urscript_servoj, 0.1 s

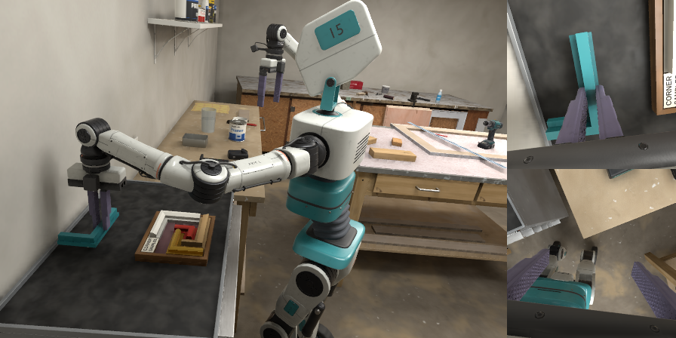R joints 128 29 -79 92 128 -115 75, 353 -119 312, 0 0 -100, 0 -100 0, 128. L joints 80 71 -62 60 -103 105 106, 447 616 58, 0 0 -100, -87 -49 0, 14. Torso joints 391. Base. Camera -257 1118 592, 43 -82 -39, -86 -50 10
servoj([2.2412, 0.5012, -1.3854, 1.5985, 2.2327, -2.0067, 1.3073]) # right
rq_move(0) # right
servoj([1.4020, 1.2391, -1.0782, 1.0452, -1.7898, 1.8253, 1.8453]) # left
rq_move(227) # left
set_torso([0.391])
set_base([0.000, 0.000, 0.0000])

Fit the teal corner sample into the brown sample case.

servoj([2.2412, 0.5003, -1.3855, 1.5978, 2.2327, -2.0066, 1.3074]) # right
servoj([1.4506, 1.2219, -1.0697, 1.0230, -1.8165, 1.8761, 1.8340]) # left
rq_move(255) # left
set_base([0.000, 0.000, 0.0004])
